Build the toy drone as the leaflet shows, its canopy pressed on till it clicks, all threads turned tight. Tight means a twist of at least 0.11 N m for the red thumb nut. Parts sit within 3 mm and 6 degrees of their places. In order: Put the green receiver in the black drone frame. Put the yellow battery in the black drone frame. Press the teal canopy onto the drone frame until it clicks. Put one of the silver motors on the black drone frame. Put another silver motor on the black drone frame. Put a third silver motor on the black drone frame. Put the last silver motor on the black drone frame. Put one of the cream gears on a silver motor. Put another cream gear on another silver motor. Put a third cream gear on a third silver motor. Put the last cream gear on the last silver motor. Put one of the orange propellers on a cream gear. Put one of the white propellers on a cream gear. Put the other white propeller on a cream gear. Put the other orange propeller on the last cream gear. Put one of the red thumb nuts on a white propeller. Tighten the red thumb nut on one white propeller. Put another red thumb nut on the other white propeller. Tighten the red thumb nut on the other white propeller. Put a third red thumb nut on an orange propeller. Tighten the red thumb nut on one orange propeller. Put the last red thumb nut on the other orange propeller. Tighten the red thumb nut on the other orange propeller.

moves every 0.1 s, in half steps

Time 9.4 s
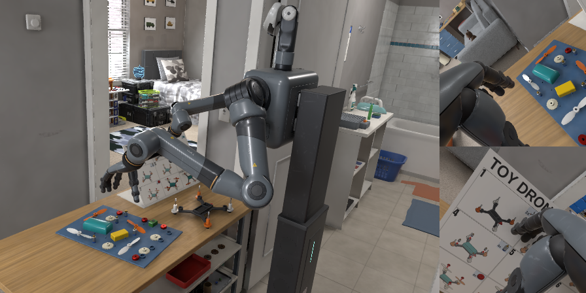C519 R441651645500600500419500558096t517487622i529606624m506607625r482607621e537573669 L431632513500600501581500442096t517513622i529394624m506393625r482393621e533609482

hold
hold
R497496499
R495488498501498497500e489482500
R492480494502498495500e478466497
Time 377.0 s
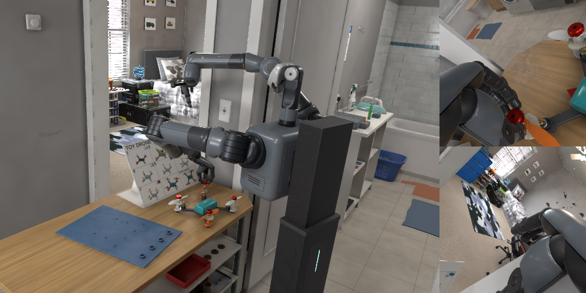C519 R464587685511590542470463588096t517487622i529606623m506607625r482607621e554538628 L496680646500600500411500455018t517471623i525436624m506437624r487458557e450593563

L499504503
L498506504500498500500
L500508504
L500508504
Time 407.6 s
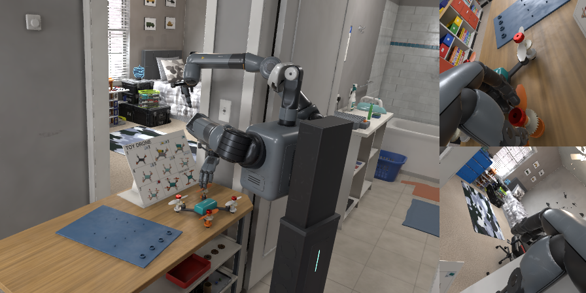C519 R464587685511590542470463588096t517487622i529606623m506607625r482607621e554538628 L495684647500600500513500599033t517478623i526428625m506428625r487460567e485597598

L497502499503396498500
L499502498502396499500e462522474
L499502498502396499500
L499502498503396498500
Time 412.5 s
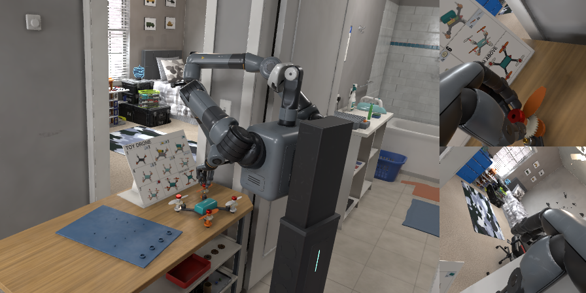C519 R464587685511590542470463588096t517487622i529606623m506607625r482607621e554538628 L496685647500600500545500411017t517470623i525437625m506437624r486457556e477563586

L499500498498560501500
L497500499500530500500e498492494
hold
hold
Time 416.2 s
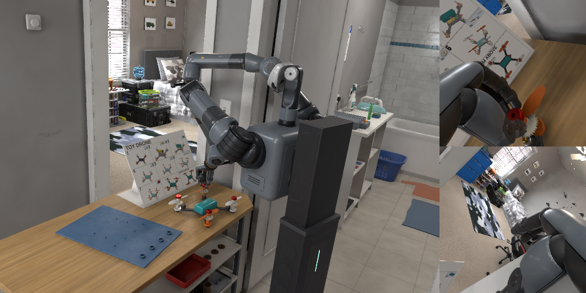C519 R464587685511590542470463588096t517487622i529606623m506607625r482607621e554538628 L496685647500600500551500414015t519468623i525436624m506438623r487459558e478563587

L500498500498536501500
L499498498500538500500
L499500498501536502500t502466484i498520493m500515493r500499499
L499500498499530503500
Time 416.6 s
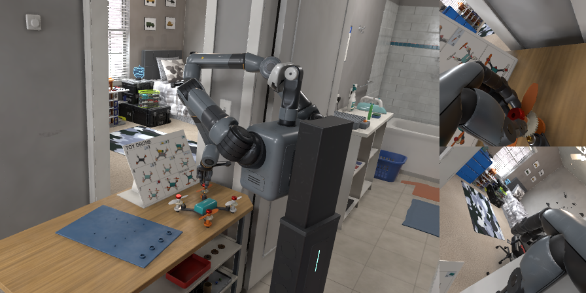C519 R464587685511590542470463588096t517487622i529606623m506607625r482607621e554538628 L496685647500600500526500403015t520468623i525436624m506438623r486457557e476562585

L501498497498522501500
Lt499467485m500514493
L500500500500504500500t498469485i498520492
Lt498469486
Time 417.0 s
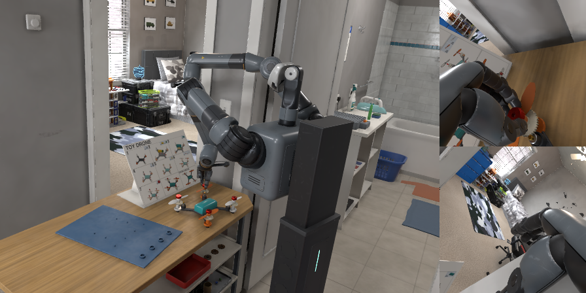C519 R464587685511590542470463588096t517487622i529606623m506607625r482607621e554538628 L496685646500600500519500402015t520468623i525435625m506438623r486457556e475561584

Lt498470486m500513493
L500500500500500500500t498477491i499515495m500510496
L500498500500498500500t499492498i500505499m500504499
L503498501500494500500t500501500i500499500m500499500
L503500501500482500500i500499500m500499500
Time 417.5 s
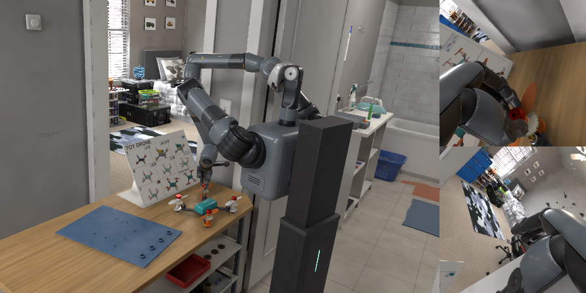C519 R464587685511590542470463588096t517487622i529606623m506607625r482607621e554538628 L496685647500600500522500402017t521470623i525434625m506437624r486457556e475561584

L503500501502470499500t500501500i500498500m500498500
L501500502502466499500t500501500i500498500m500498500
L500500500500468500500t499506500i501494500m500494500r500501502
L500500500500468500500t498508500i500495500m500493500r500501505
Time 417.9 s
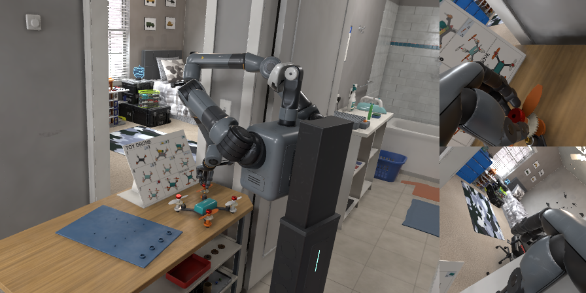C519 R464587685511590542470463588096t517487622i529606623m506607625r482607621e554538628 L496685647500600500544500410023t520473623i525431625m506434624r486457557e477563586

L502500499501470497500t497507500i500497500m500495500r500503506
L502500499499482498500t497503500r500502506e510502508
L500500500500494500500r500501505
Lr500500504
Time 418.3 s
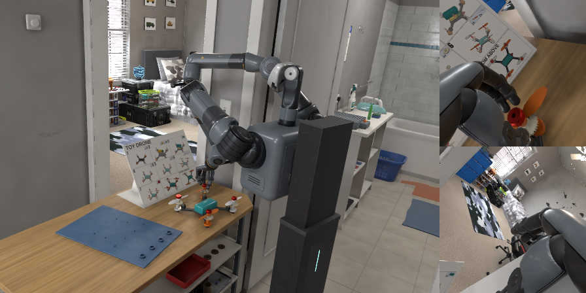C519 R464587685511590542470463588096t517487622i529606623m506607625r482607621e554537628 L496685647500600500557500418034t517479623i526428625m506429624r487460564e478563588

hold
hold
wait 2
L498500501
hold
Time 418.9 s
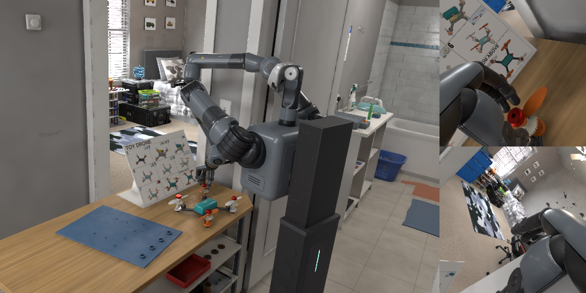C519 R464587685511590542470463588096t517487622i529606623m506607625r482607621e554537628 L496685647500600500557500418034t517479623i526428625m506429624r487460566e478563588

hold
hold
L501498502t500495501i499506500m500505501
L502498503t500490501i499512500m500510501
L504500502500502500500t500489500m500511500
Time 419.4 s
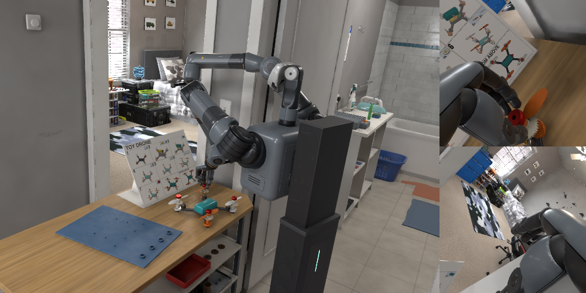C519 R464587685511590542470463588096t517487622i529606623m506607625r482607621e554537628 L496685647500600500557500418021t517473624i525436625m506435625r487460566e478563588

Lt500495500m500506500
Lt501493497i500503498m500503498
L500500500500502500500t503479493i499510496m500508495r500499498
Lt504468487i499515494m500514493r500500497
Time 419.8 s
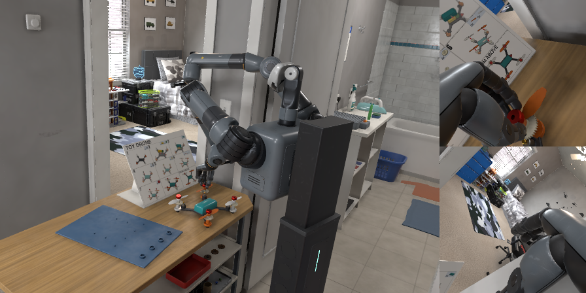C519 R464587685511590542470463588096t517487622i529606623m506607625r482607621e554537628 L496685647500600500556500417017t517471623i525438624m506437624r487459565e478564588

L500500500500502500500t505464484i499518493m500516492
L500498500500508500500t505461481i498520492m500518491r500500497
L500498500500516500500r500500497
L500498500499524503500t505463483
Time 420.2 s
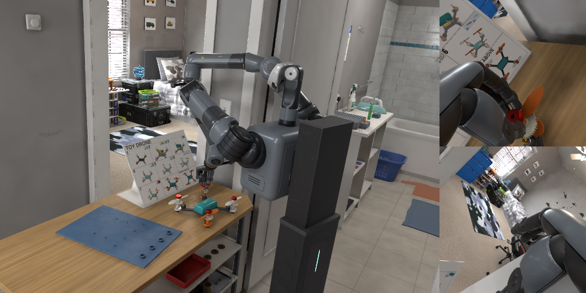C519 R464587685511590542470463588096t517487622i529606623m506607625r482607621e554537628 L496685647500600500548500412015t517469623i525438624m506438624r487460561e477563587

L500498500499532503500t505466484i498519492m500517492r500500497
L500498500500534500500t503468486i499518493m500515493
L499498498500534500500t501470488i499517494m500513494r500499497
L499498498498528501500t499472489i499517494m500512495
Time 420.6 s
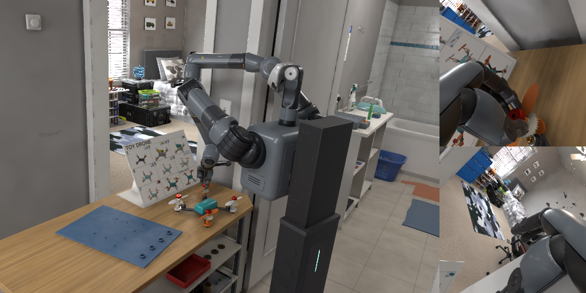C519 R464587685511590542470463588096t517487622i529606623m506607625r482607621e554537628 L496685647500600500525500403015t521469623i525437625m506439624r487459558e476562585

L499500498498520501500t498473489i499516494m500511495r500499498
Lt497475490r500499499
L500498500500504500500t496476490i499516494m500510495r500499499
Lt495476491r500499499
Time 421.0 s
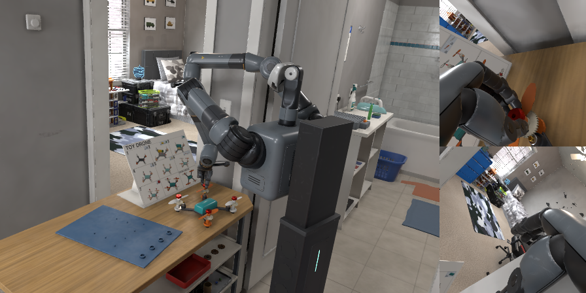C519 R464587685511590542470463588096t517487622i529606623m506607625r482607621e554537628 L496685647500600500519500402015t521469623i525437625m506439624r487458557e476561585

Lt495475490
Lt497473489i499517494m500511495
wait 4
L500498500500492500500t499486496i499509498m500506498
L501498502502482499500t501500500i500501500m500501500
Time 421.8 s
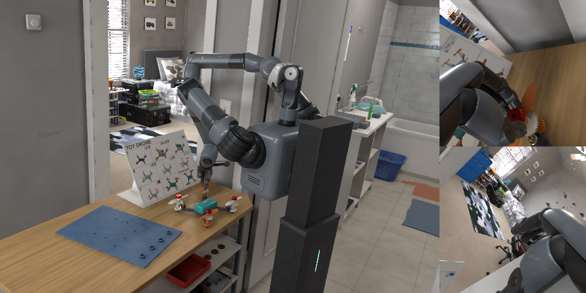C519 R464587685511590542470463588096t517487622i529606623m506607625r482607621e554537628 L496685647500600500522500402016t518470623i525436625m506439624r486457556e476561585

L501498502502476499500t500501500i500499500m500499500
L502498499500476500500t500501500i500498500m500498500
L502494499500480500500t500501499i500498499m500498499
L502490499500484500500t500502499i500497499m500498499
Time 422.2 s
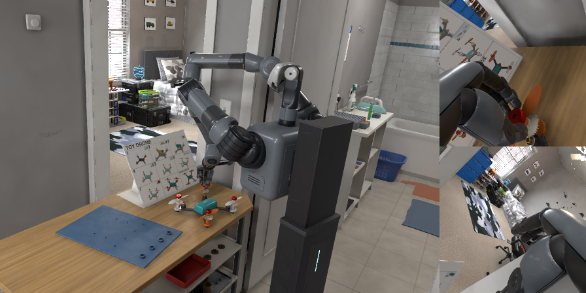C519 R464587685511590542470463588096t517487622i529606623m506607625r482607621e554537628 L496684647500600500539500408021t518473623i525434625m506436624r486457556e476562586

L502484499500490500500t500506500i501494500m500493500r500501504
L502480499500494500500t499505500r500501505
L500478500t499504501r500500506
L500480500m500498500r500501506e508480495
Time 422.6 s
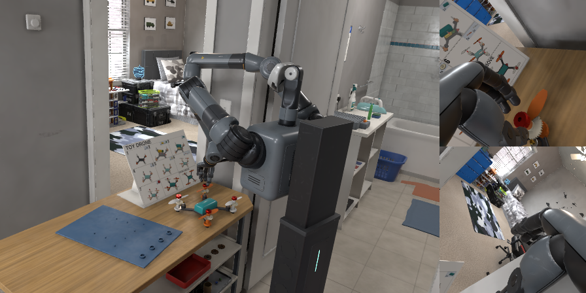C519 R464587685511590542470463588096t517487622i529606623m506607625r482607621e554537628 L496680647500600500544500410032t517478623i526429625m506430624r487458561e477559585

L500488500
Lr500501504
Lt500499500
hold
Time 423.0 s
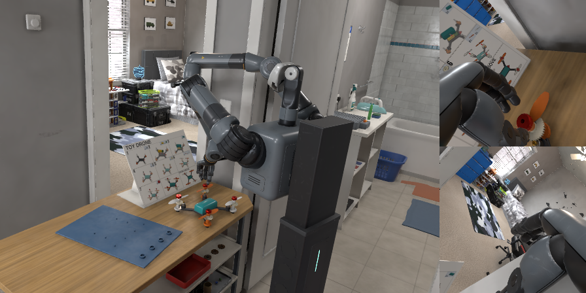C519 R464587685511590542470463588096t517487622i529606623m506607625r482607621e554537628 L496679647500600500544500410033t517478624i526428625m506429624r487459566e478557584

hold
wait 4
L497510499500480500500
L497518499502460499500
L500522500502462499500
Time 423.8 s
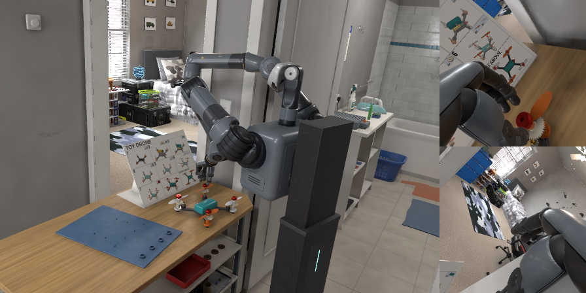C519 R464587684511590542470463588096t517487622i529606623m506607625r482607621e554537628 L496681647500600500557500418033t517478624i526428625m506429624r487459567e478560586

L500522500500472500500
L500518500500486500500
L500512500500496500500
hold
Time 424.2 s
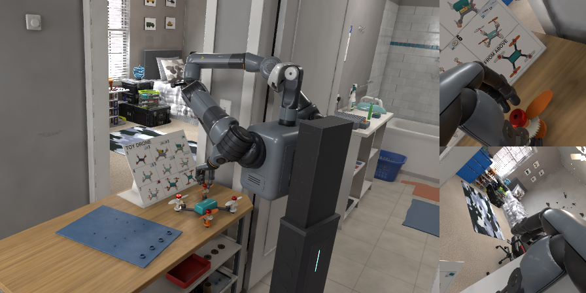C519 R464587685511590542470463588096t517487622i529606623m506607625r482607621e554537628 L496685647500600500567500426033t517478624i526428625m506429624r487459567e479564589

hold
hold
L503500501t500497500i500504500m500502500
L504500502t500491500i499509500m500508500
L504500502500502500500t500496500i500504500m500503500
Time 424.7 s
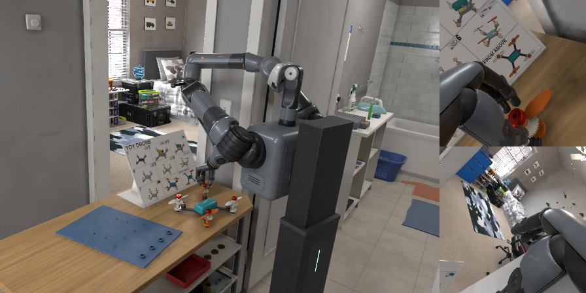C519 R464587685511590542470463588096t517487622i529606623m506607625r482607621e554537628 L496685647500600500567500426027t517475624i525432625m506431624r487459567e480564589

Lt500488497i500506498m500505498r500500499
L500500500500502500500t502475491i499511496m500510496r500500497
Lt505462482i499519493m500517492
L500498500500502500500t506462481i498520492m500518492r500500497
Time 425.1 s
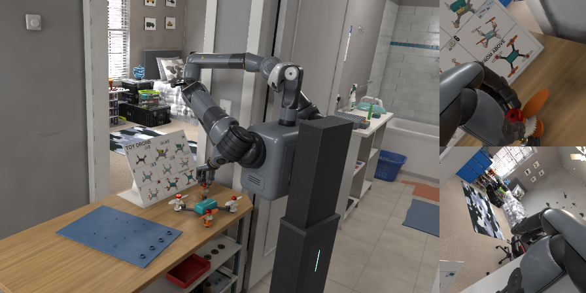C519 R464587685511590542470463588096t517487622i529606623m506607625r482607621e554537628 L496685647500600500566500425016t517468622i525436624m506436623r487459564e480565589

L500498500500504500500t505465483i498519493r500500497
L500498500500510500500t504472488i499516495m500514495
L500498500500520500500t503474489i499515495m500513495r500500497
L500498500500532500500t504470487i499517494m500514494r500500497
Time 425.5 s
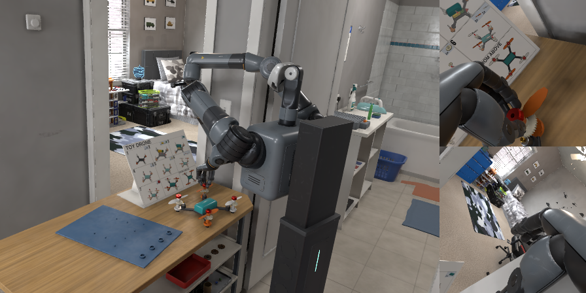C519 R464587685511590542470463588096t517487622i529606623m506607625r482607621e554537628 L496685647500600500561500421015t518468623i525436624m506436623r487459562e479564588

L500498500498540501500t503466484i498519493m500516493
L500498500498544501500t503462481i498521492m500517492r500499497
L502498499500544500500t502463481e495488489
L499498498501536502500t500464482
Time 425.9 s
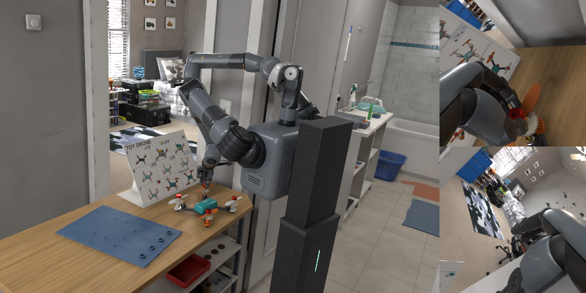C519 R464587685511590542470463588096t517487622i529606623m506607625r482607621e554538628 L496685647500600500531500405014t522467623i525436624m506438623r487458557e477561586

L499498498499526503500m500514493r500499499
L500500500498516501500t497466483
L500500500t496467484i498521492
Lt495468485m500513494
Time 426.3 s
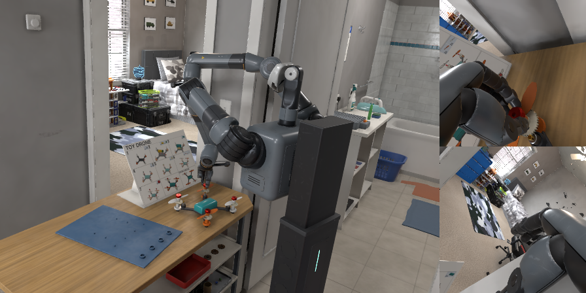C519 R464587685511590542470463588096t517487622i529606623m506607625r482607621e554538628 L496685647500600500520500402014t523467622i525435625m506439623r486457557e477561585

hold
hold
L500498500500492500500t495476490i499515495m500509496
L500498500502482499500t498492498i500505499m500503499
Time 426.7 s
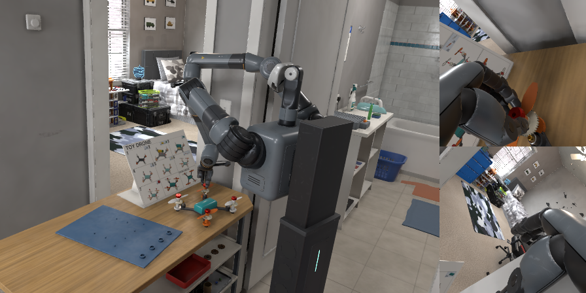C519 R464587685511590542470463588096t517487622i529606623m506607625r482607621e554538628 L496685647500600500525500403014t523468623i525435625m506438623r486457557e477561585

L500498500502478499500t500501500i500499500m500499500
L502498499500476500500i500499500
L502494499500480500500t501501500i500498500m500499500
L502490499500486500500t500501500i500498500m500498500
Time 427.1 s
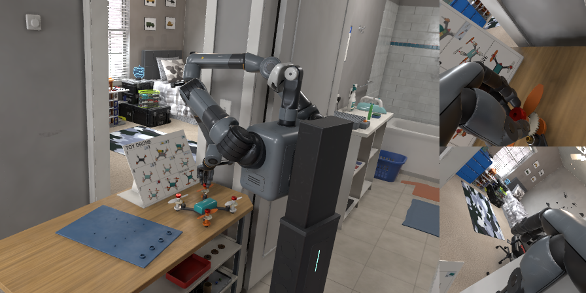C519 R464587685511590542470463588096t517487622i529606623m506607625r482607621e554538628 L496684647500600500540500408020t523470623i525432625m506436624r486457557e478561586

L502484499500490500500t499506500i500495500m500495500r500501502
L502478499500494500500t496508500m500493500r500501505
L500478500t495507500i500498499r500501505
L500480500r500501506
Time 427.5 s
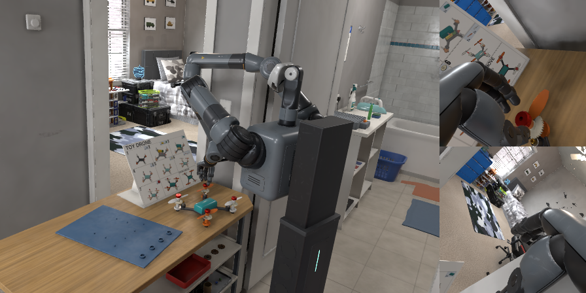C519 R464587685511590542470463588096t517487622i529606623m506607625r482607621e554538628 L496680647500600500544500410032t519478623i526429624m506429624r487459561e478558585

Lm500499501r500501505
L500496500t499500501i500500501r500501504
hold
Lt499500500r500500501
L500498500t499502500i500497500m500497500r500500501
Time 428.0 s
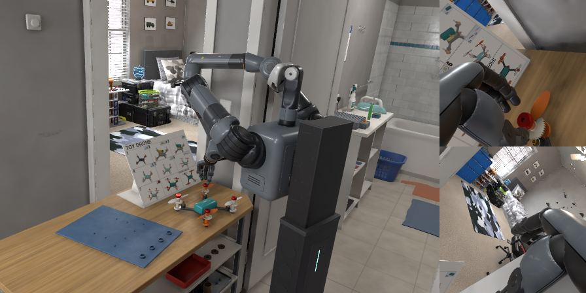C519 R464587685511590542470463588096t517487622i529606623m506607625r482607621e554538628 L496679647500600500543500410033t517478624i526429625m506429625r487460566e479557584

L499482498t499508500i501492500m500492500
L497462495i501492500m500492500
L491444489t500506500
L486430481
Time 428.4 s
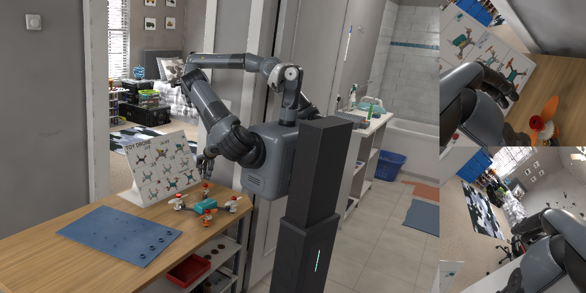C519 R464587685511590542470463588096t517487622i529606623m506607625r482607621e554538628 L495670646500600500543500410048t517486624i526421625m506420625r487460567e479551580

L473420468
L460418455e478442412
L448422443500498500500e447466387
L440432434e426496367
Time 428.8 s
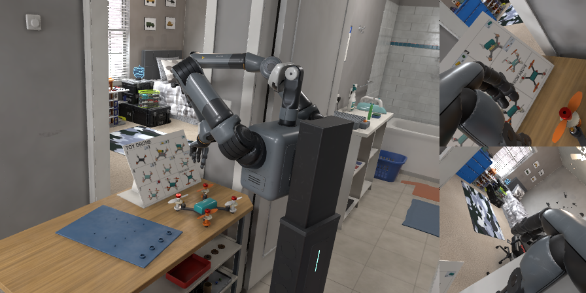C519 R465587685511590542470463588096t517487622i529606623m506607625r482607621e554537628 L486652635500600501544501410049t517486624i527420625m506420625r487460567e473540561

L434446428497500499500e423522355
L434458426e433542353
L440474431e449554369
L450490444497498499500e463560396
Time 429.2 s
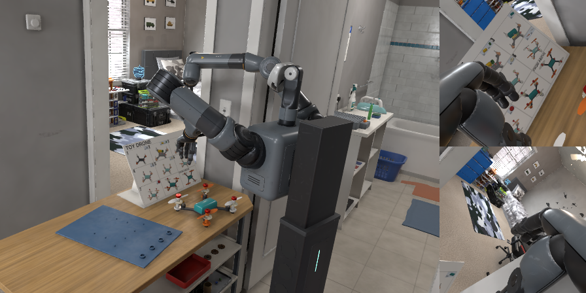C519 R464587684511590542470463588096t517487622i529606623m506607625r482607621e554537628 L473644621500600501544501410049t517486624i527420625m506420625r487460567e458547530

L468510464e477548437
L481522481e486532474
L491516494498500501500e491516494
hold
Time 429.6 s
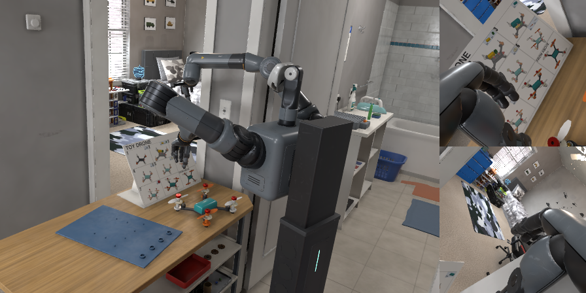C519 R464587685511590542470463588096t517487622i529606623m506607625r482607621e554538628 L469646617500600500544500410049t517486624i527420625m506420625r487460567e455555521

hold
hold
hold
hold
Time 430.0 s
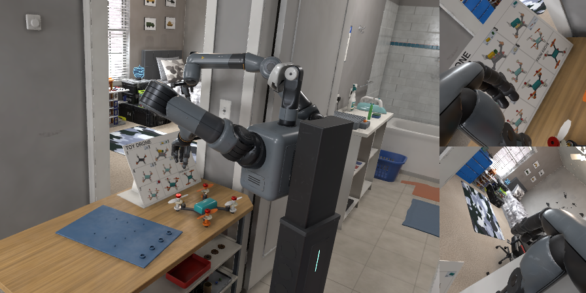C519 R464587685511590542470463588096t517487622i529606623m506607625r482607621e554538628 L469646617500600500544500410049t517486624i527420625m506420625r487460567e455555521

hold
hold
hold
hold
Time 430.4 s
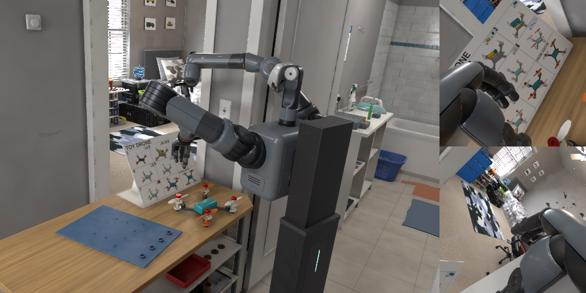C519 R464587685511590542470463588096t517487622i529606623m506607625r482607621e554538628 L469646617500600500544500410049t517486624i527420625m506420625r487460567e455555521

hold
hold
hold
hold
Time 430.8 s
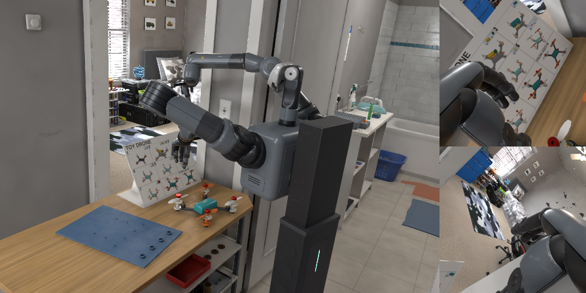C519 R464587685511590542470463588096t517487622i529606623m506607625r482607621e554538628 L469646617500600500544500410049t517486624i527420625m506420625r487460567e455555521

done
